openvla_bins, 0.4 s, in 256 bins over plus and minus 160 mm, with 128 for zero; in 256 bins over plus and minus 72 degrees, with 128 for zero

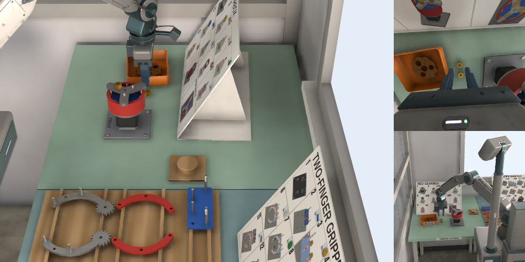R -141 -149 1815, 1 76 64, 0 64 -76, 28. Base. Camera 1104, 0 -77 -64

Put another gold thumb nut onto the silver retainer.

129 142 140 128 128 128 64 128 128 128
